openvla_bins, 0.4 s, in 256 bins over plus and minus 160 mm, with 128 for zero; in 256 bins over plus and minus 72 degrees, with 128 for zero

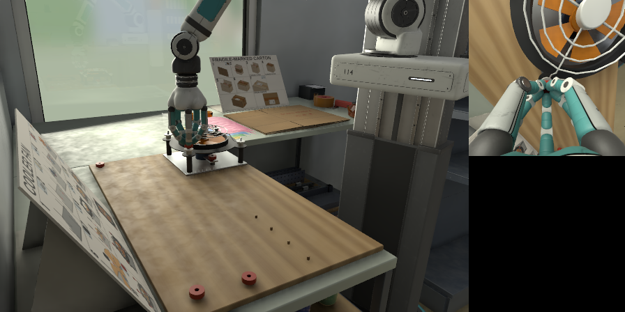R -129 -48 1044, -1 94 33, 71 24 -66, 12, tips 0 -14 147, 11 -5 145, 8 10 145, -8 11 146, -13 -4 146. Base. Camera 1243, 1 -94 -33

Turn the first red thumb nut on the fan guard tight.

128 128 128 127 204 154 20 128 128 128 130 128 128 128 128 129 128 128 128 128 128 128 128 128 128
